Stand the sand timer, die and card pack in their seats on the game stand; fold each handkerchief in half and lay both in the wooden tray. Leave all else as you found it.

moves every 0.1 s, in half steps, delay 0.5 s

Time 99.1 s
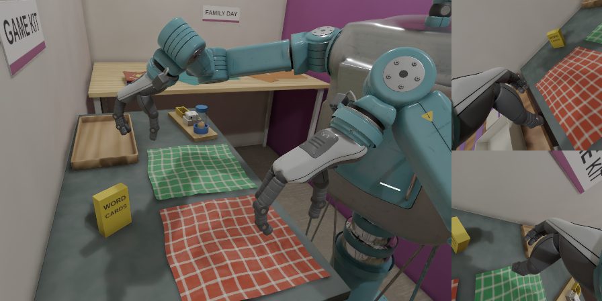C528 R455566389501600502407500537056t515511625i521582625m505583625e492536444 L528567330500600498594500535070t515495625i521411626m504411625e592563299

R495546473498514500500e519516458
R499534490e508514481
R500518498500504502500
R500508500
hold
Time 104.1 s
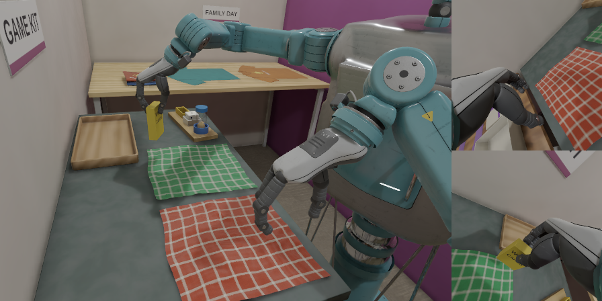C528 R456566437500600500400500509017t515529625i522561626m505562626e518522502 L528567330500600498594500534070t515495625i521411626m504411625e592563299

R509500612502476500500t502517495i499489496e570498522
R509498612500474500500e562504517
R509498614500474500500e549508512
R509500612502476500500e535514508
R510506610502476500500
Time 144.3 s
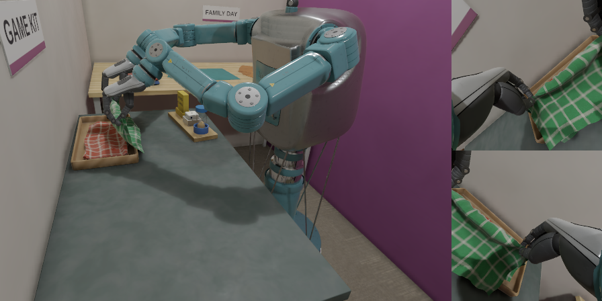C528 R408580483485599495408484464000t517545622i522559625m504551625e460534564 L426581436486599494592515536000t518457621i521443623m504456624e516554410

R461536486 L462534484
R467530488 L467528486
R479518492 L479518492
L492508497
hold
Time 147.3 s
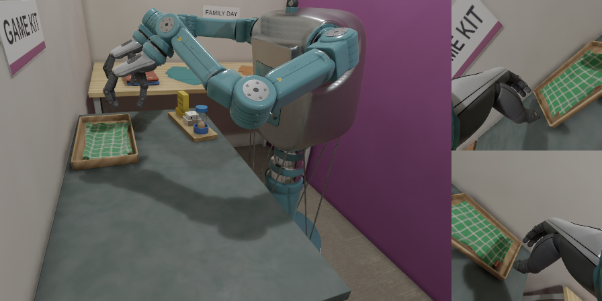C528 R418563494490599497407490464046t515516625i521577625m504577625e461523576 L441563433490599496593511536045t515484624i521423626m504423625e519548401

R493518491502500498500t500505500i500497500m500498500
R486536478502500496500t500510500i500491500m500492500
R480552467505500494500t500513500i500488500m500489500
R474562461505500494500t500511500i500489500m500488500e492520451
R471576454505500494500t500505500i500494500m500495500e493524441
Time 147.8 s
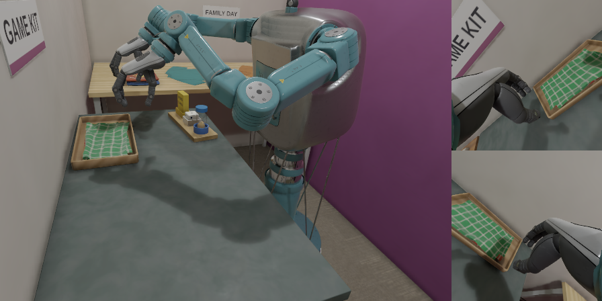C528 R420562495492600497407491464046t515516625i521577625m504577625e462523578 L444562434491600496593509536045t515484624i521423626m504423625e520549400

R469582452505500494500t500501500i500499500 L500500500
R475582459t501505499i500496499m500499500
R481576470502500498500t500501500i500499500m500498500
R488564483t500504499i500497499m500499500
R493550491t500499500i500501500m500499500
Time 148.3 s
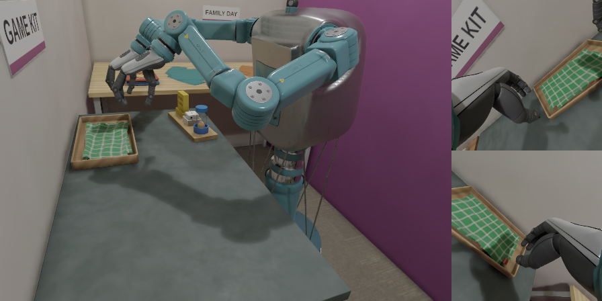C528 R415576486497600500407497464019t515530625i521564626m504564625e460528566 L444562434491600496593509536045t515484624i521423626m504423625e520548400

R498536496
R498524500
R500518500
R500514500
R500508500
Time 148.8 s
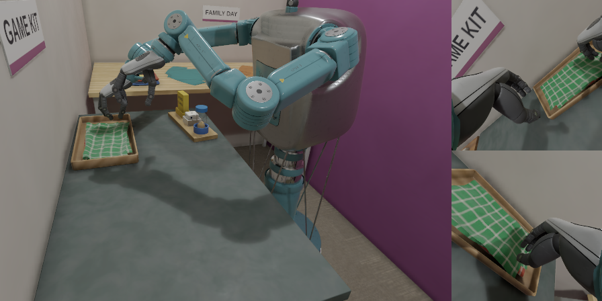C528 R410595479499600503407500464014t515533624i521561625m504563625e460537555 L444562434491600496593509536045t515484624i521423626m504423625e520548400

hold
hold
hold
R500502500
hold
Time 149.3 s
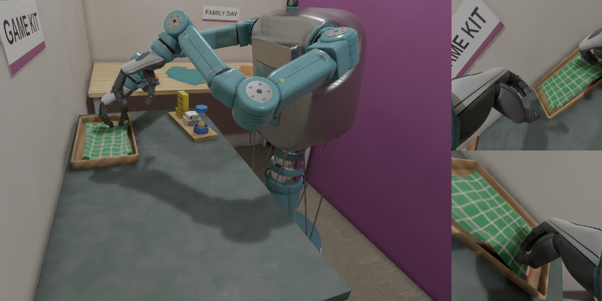C528 R410599479499600503407500464016t515531624i521562625m504563625e461540555 L444562434491600496593509536045t515484624i521423626m504423625e520548400

hold
hold
R500502500
R500504500
R500506500
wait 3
R500502500
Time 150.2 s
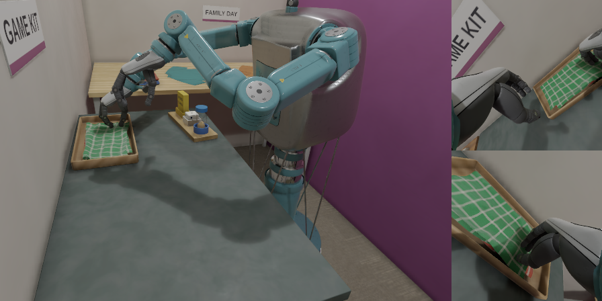C528 R410600479499600503407500464016t515531624i521562625m504563625e461540554 L444562434491600496593509536045t515484624i521423626m504423625e520548400

hold
R498502502500498500500
R494502503500496500500
R489502507500492500500
R489502509500490500500
R489502509500490500500
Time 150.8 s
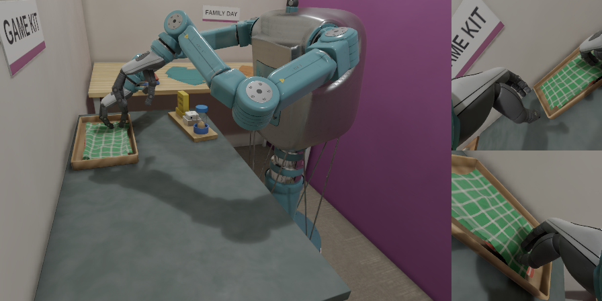C528 R410601479499600503407500464016t515531624i521562625m504563625e461540554 L444562434491600496593509536045t515484624i521423626m504423625e520548400

R487502509500492500500
R487502509500492500500
R491502507500494500500
R495502506500496500500
hold
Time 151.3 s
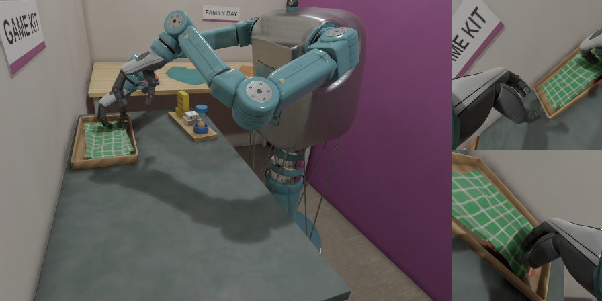C528 R408601481499600503410500457016t515531624i521562625m504563625e461540556 L444562434491600496593509536045t515484624i521423626m504423625e520548400

hold
hold
R500496500i500500501
R500494500t499499500
R498494500500498500500
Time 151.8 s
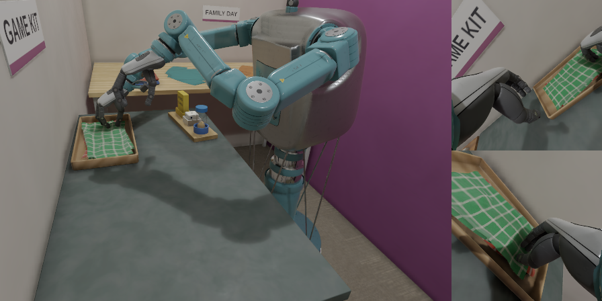C528 R406601482499600503412500453016t515532624i521562625m504563625e461540557 L444562434491600496593509536045t515484624i521423626m504423625e520548400

R498496502
R494498503500496500500i500500499
R491500505500494500500t500501500
R491500505500494500500
R494500503498494500500
R496500504
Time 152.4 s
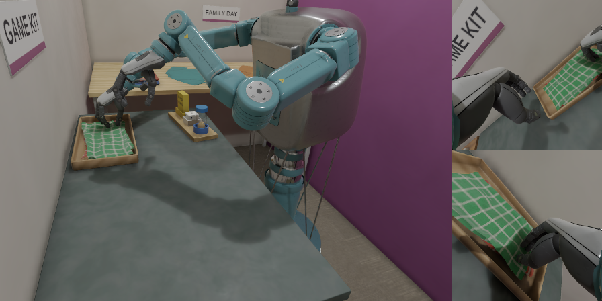C528 R406600483499600503412500452017t515531624i521562626m504563625e461540557 L444562434491600496593509536045t515484624i521423626m504423625e520548400

hold
R500500500
hold
hold
R500492500497502506500t500494500i500506500m500506500
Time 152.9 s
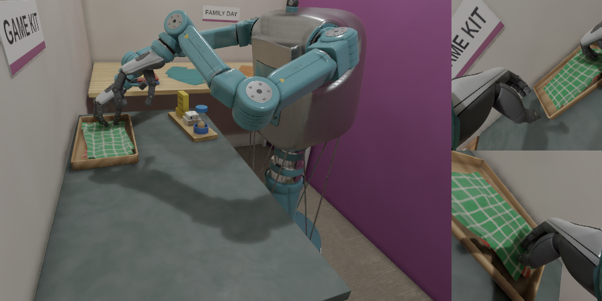C528 R404600484499600502414500448016t515532624i521562625m504563625e461540558 L444562434491600496593509536045t515484624i521423626m504423625e520548400

R502486500495502511500t500488500i500511500m500511500
R504486502492502515500t500484500i500516500m500516500
R504490504490502517500t500482500i500517500m500517500
R501496506490504517500t500483500i500516500m500516500
R500500504492504513500
R500508502495502507500
R500510500
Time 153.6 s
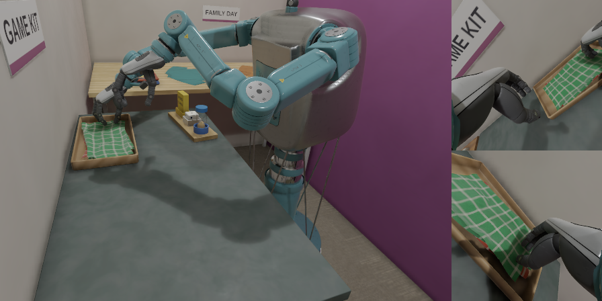C528 R404598484493600499414494449032t515524624i521570625m504571625e461540562 L444562434491600496593509536045t515484624i521423626m504423625e520548400

R500512500
R500508500
hold
R500502500
hold
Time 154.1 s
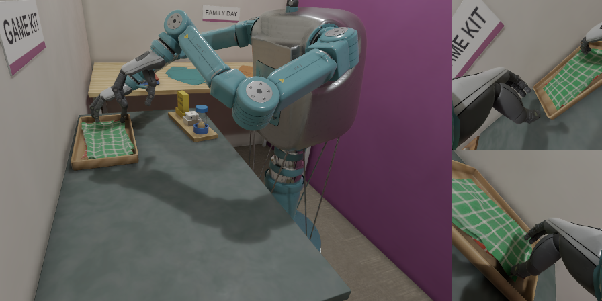C528 R404598484482598493414481452069t515505625i521589625m504589625e462543566 L444562434491600496593509536045t515484624i521423626m504423625e520548400

Rt501500500
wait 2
R498502504
R497502506
R495504509
R495504511
R495502509
R495502506
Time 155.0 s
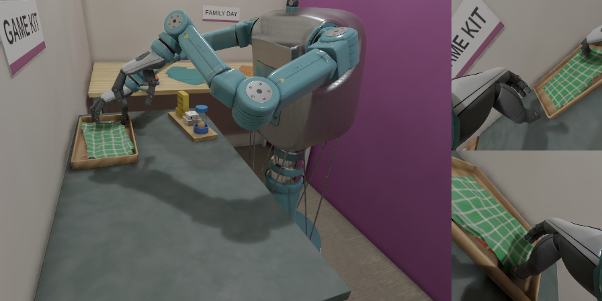C528 R404599484482598493414481452069t515504624i521589625m504589625e462544566 L444562434491600496593509536045t515484624i521423626m504423625e520548400

Rt498499500
hold
hold
hold
R496504504
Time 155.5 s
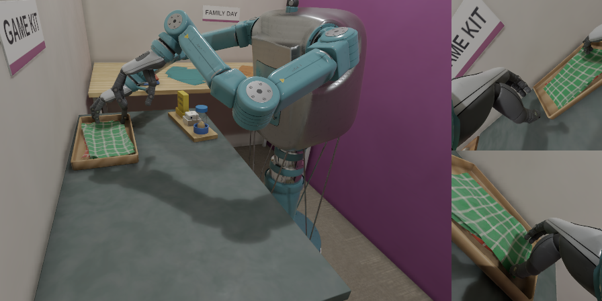C528 R403600487482598493414481452069t517505624i521589625m504589625e463543567 L444562434491600496593509536045t515484624i521423626m504423625e520548400

R491504505t498500499
R489504509
R487504509t498500500
R487502509
R491502505
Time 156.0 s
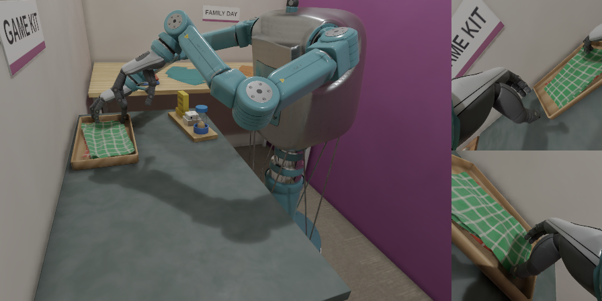C528 R402599487482598493414481452070t516504624i521589625m504589625e463543567 L444562434491600496593509536045t515484624i521423626m504423625e520548400

hold
Rt499501500
hold
hold
R496508500505500493500e495488487
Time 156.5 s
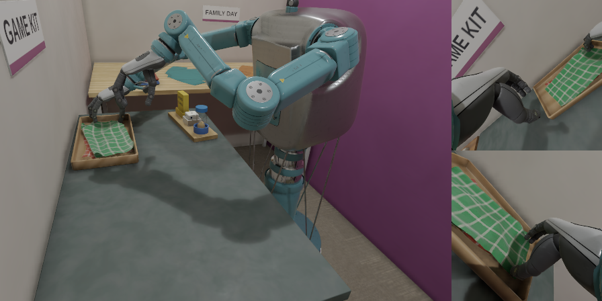C528 R400600489482598493414481452070t515504624i521589625m504589625e463543567 L444562434491600496593509536045t515484624i521423626m504423625e520548400

R494510499510500485500
R494512497510500483500
R496512498508500483500t500501500
R498510500508500487500
R498508500505500493500
hold
R500504500500500498500
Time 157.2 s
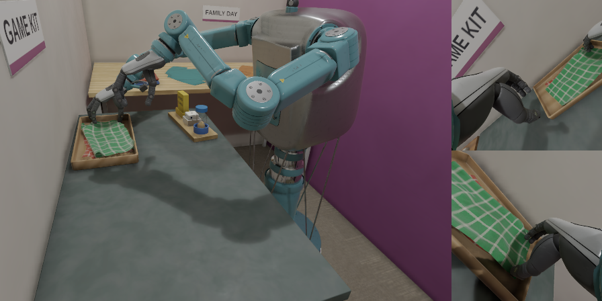C528 R399601488491600498413491452070t514504624i521589625m504589625e461540563 L444562434491600496593509536045t515484624i521423626m504423625e520548400

hold
hold
Rt501499500
hold
R502506500i500501500
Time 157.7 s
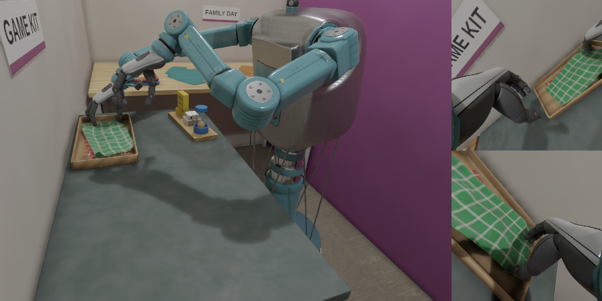C528 R399601489498600502413499452069t515505624i521589625m504589625e461540559 L444562434491600496593509536045t515484624i521423626m504423625e520548400

R502506500500504500500
R504506500500508500500m499501501
R506506501502510498500
R506506501502512498500
R506506503500512498500
R506506503500512498500
R506506503500510498500
R504508500500506498500i499499501
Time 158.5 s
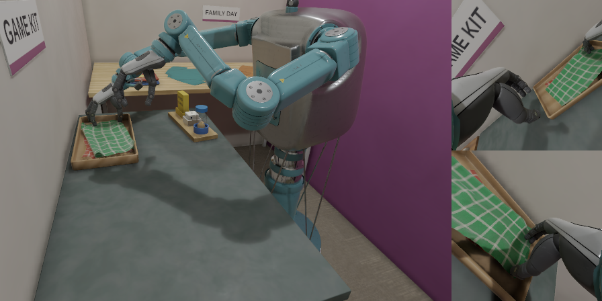C528 R399601488497600501411498455071t515504624i521590625m504590625e461540559 L444562434491600496593509536045t515484624i521423626m504423625e520548400

Rm500498500
Ri500499500
Rm500497500
hold
Rm501497500 Lt500498500i500502500m500501500
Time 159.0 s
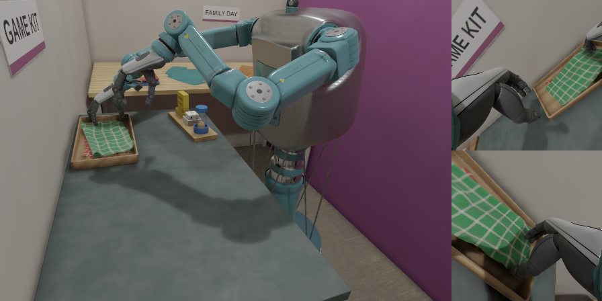C528 R400601489497600502407498463071t515504624i521590625m504591626e461540559 L444562434491600496593509536045t515484624i521423626m504423625e520548400

R502498500 L490510499500500496500t500492500i500508500m500507500
R504484500500502500500t500501500 L476524497499498494500t500488500i500513500m500512500
R502466500 L462540496495498491500t500489500i500512500m500512500
R504452500m500501500 L453550493493500487500t500495500m500505500
R509442505498500502500 L441560491494500485500t500497500m500504500
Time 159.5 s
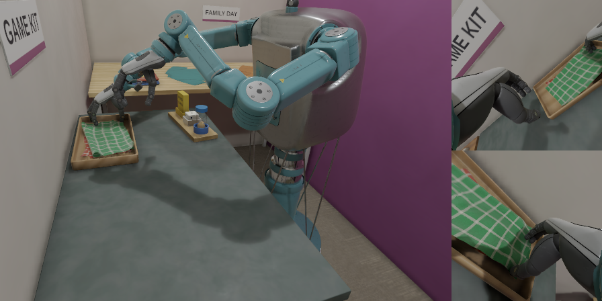C528 R400601489498600502407498464071t515504624i521589625m504590625e461540559 L444562434491600496593509536045t515483624i521424626m504423625e520548400

R515436508 L433570490494500485500t500501500i500502499m500501500
R521434510498500502500 L434576493494498485500t500495498i500504498m500503499
R529436511498500502500e500466532 L437576491494498485500t500498500i500499500m500501500
R536440516498500502500e502466536 L451570492495500489500t500496499i500502499m500502499
R540444519498500502500 L468564496t501492498i500505499m500503499
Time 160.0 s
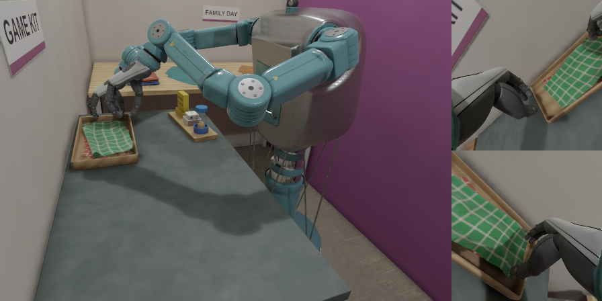C528 R402592489497600501407497464069t515505624i521589625m505589625e460536562 L434573432502600493593501536020t515471624i521438626m504436625e515548407

R542448517 L482554498t501487496i499509497m500505498
R540448517500500502500 L490542497t501491497i500505498m500503499
R536454516500500502500 L496528500t499507502i500493502m500497501
R531462514498500502500 L498520500t499510504m500496502
R523472511 L498518500
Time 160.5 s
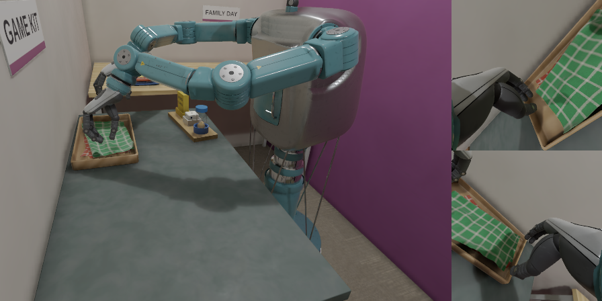C528 R410576493494600499407494465069t515505624i521589625m505589625e461529571 L420592430513598489592492537011t516466623i521441624m504439624e507545424

R517480508 L500516500
R509488505 L500510500t500501500
hold
L500502500
hold
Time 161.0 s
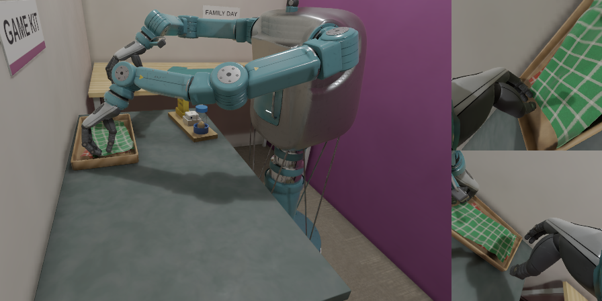C528 R419564497492600497407492465069t515505624i521589625m505589625e462524578 L419600430513599489593492537015t515468624i521438625m504438625e506547427

hold
Li501499500
hold
L498504498e496490498
L495504493e494486501
L491502489i500499501e493484507
L489502487i500498501e490484513
L488502485e490482517
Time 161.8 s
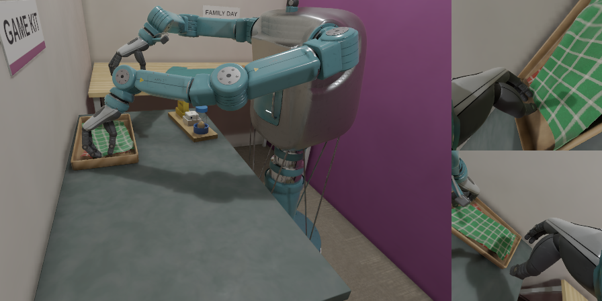C528 R420563497493600498407492465069t515505624i521589625m505589625e462524579 L419601430512599488593493537016t515469624i521438625m504438625e506547427

L488502485i500497501
L489502487i500496501
L493502489
L497502494i500496501
Li500496501
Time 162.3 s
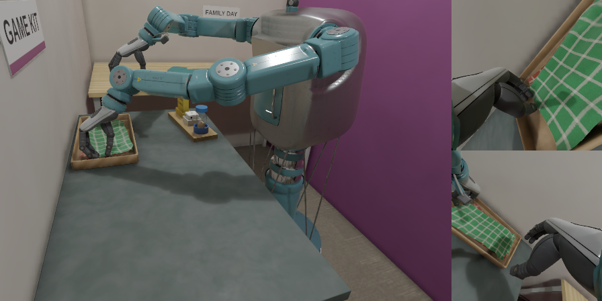C528 R420563497493600498407492465069t515505624i521589625m505589625e462524579 L417601427512599489593493537015t515469624i521440625m504438625e505543430

hold
hold
L500498500t500504500i500492501m500496500
L500490500t500507500i500488501m500493500
L502468500502500502500i500489500e505490456
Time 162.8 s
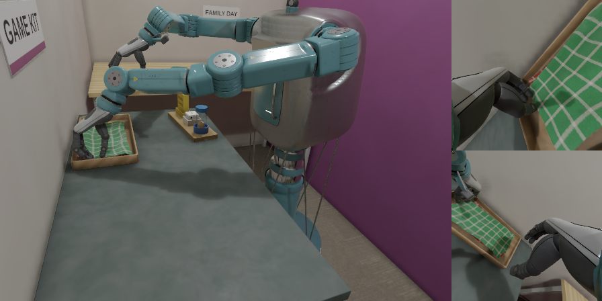C528 R420563497493600498407492465069t515505624i521589625m505589625e462524579 L415601425512599489593493537016t515469624i521438625m504438625e503540433

L508446501501500506500i500497500e512488427
R500498498 L524430503503500508500i500503499
L538418506505500511500
L553418508507502511500
L569426510507502511500i500501500
L577434511505500511500
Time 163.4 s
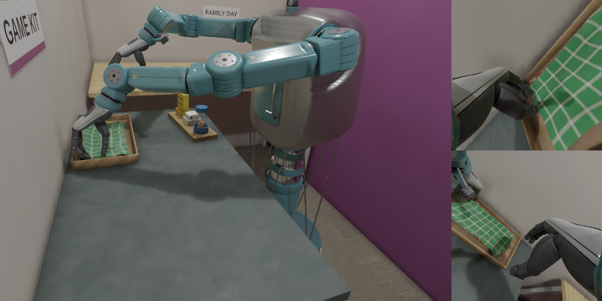C528 R420563497493600498407492465069t515505624i521589625m505589625e462524579 L415596425511599489593494537031t515475624i521427626m504432625e504539425

L579438511505500509500e544490435
L575442513505500509500e538486446
L567448510505500509500
L553460508503500506500
L536474506
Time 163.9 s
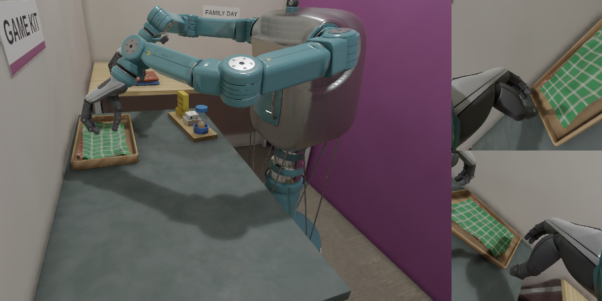C528 R420563497493600498407492465069t515505624i521589625m505589625e462524579 L428576427500600493593502536030t515476624i521430625m504431625e515538402

L518486504502500500500
hold
hold
hold
hold
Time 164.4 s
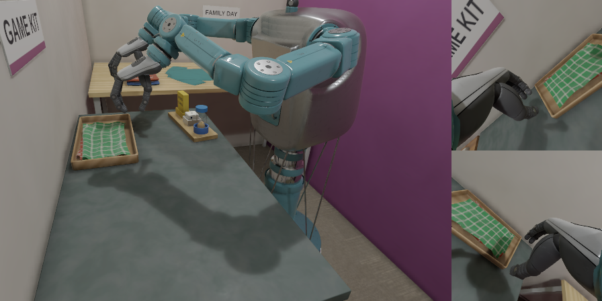C528 R420563497493600498407492465069t515505624i521589625m505589625e462524579 L445563430492600496593509536030t515476624i521431625m504431625e523536391

hold
hold
hold
hold
hold
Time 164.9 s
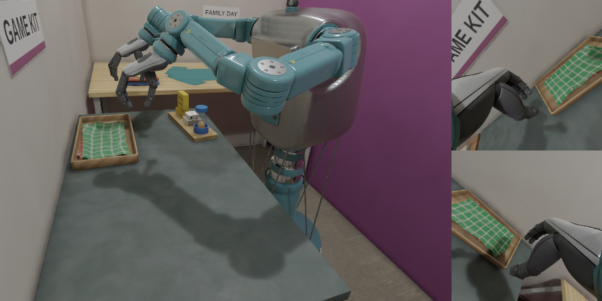C528 R420563497493600498407492465069t515505624i521589625m505589625e462524579 L446562430492600497593508536030t515476624i521431625m504431625e523536391

hold
hold
hold
hold
hold
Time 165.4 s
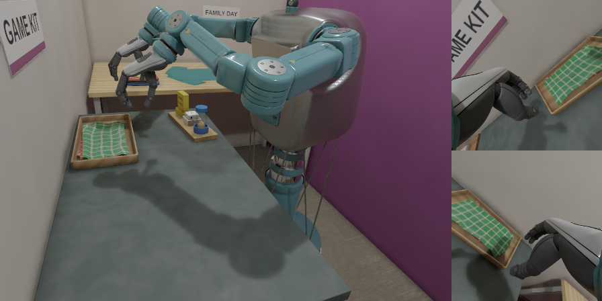C528 R420563497493600498407492465069t515505624i521589625m505589625e462524579 L446562430492600497593508536030t515476624i521431625m504431625e523536391

hold
hold
hold
hold
hold
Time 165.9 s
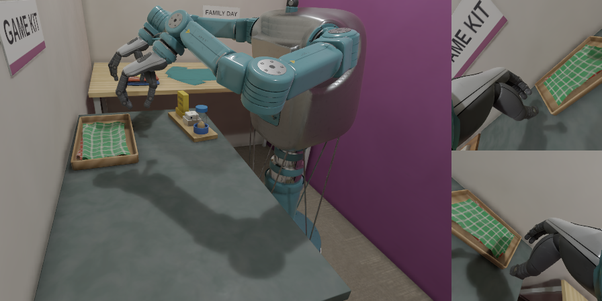C528 R420563497493600498407492465069t515505624i521589625m505589625e462524579 L446562430492600497593508536030t515476624i521431625m504431625e523536391

done
